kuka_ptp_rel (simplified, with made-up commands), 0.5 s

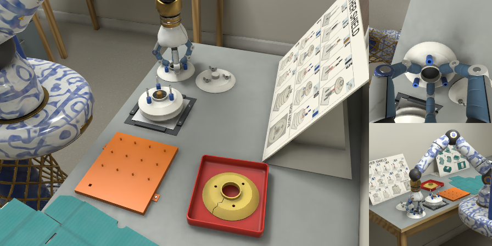R joints -14 44 45 106 -43 48 84, 371 336 14, 1 0 -100, 100 -5 1, 39, tips 0 -28 132, 24 14 133, -24 14 132. Torso joints 527. Base. Camera 729 -473 614, -28 67 -69, 94 34 -6

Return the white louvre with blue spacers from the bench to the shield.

PTP_REL {A1 1.16, A2 -2.22, A3 1.73, A4 -0.48, A5 2.36, A6 2.31, A7 -1.71}
GRIP(24.3)
SET_middle({middle_x -1.2, middle_y 0.0, middle_z 0.6})
